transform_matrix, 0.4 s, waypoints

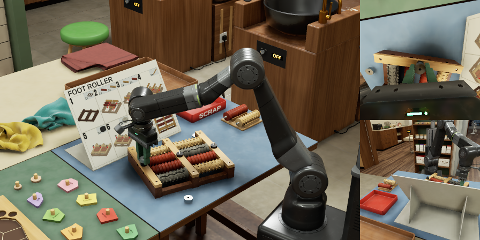R 560 239 82, 0 0 -100, 96 -27 0, 27. Base. Camera -529 1541 1168, 51 -71 -48, -81 -58 -1
matrix: 0.274 0.962 0.000 0.560 0.962 -0.274 0.001 0.239 0.001 -0.001 -1.000 0.082; gripper: 0.027
base: 0.000 0.000 0.000

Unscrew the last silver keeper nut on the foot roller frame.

matrix: -0.586 0.811 -0.002 0.560 0.811 0.586 -0.001 0.238 0.001 -0.002 -1.000 0.082; gripper: 0.017
